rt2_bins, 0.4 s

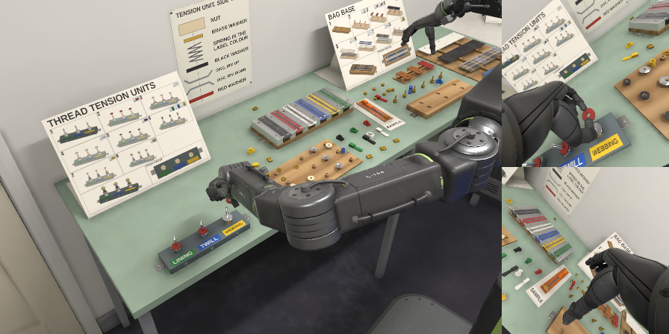R 441 -358 291, 0 0 -100, 100 0 0, 81, tips 13 -10 103, 18 89 104, 3 90 105, -11 90 102, -24 88 86. L 553 371 91, -1 -14 -99, -99 12 -1, 8, tips 15 -23 91, 15 -52 92, 5 -37 56, -9 -35 50, -18 -34 45. Base. Camera -96 911 933, 54 -53 -65, -72 -69 -4

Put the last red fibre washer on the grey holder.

0 128 128 128 128 128 128 0 128 128 128 128 128 128 128 128 128 128 128 128 128 128 128 127 132 123 129 129 128 255 128 128 128 128 128 128 128 128 128 128 128 128 128 128 128 128 128 128
